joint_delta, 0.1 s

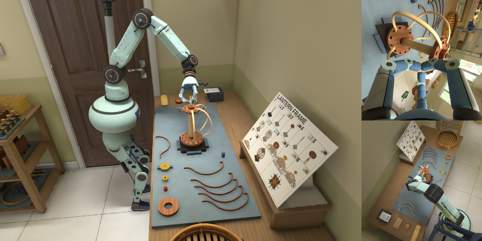R joints 12 25 111 -64 55 158, 424 -286 251, -7 -75 -66, -53 -53 66, 4, tips 0 -9 131, 7 2 131, -13 7 133. Torso joints 307. Base. Camera 314 -1455 851, 4 85 -52, 100 -7 -5

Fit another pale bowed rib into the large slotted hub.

R500502501498499503496t500506494i495502499m511493492 B500500500
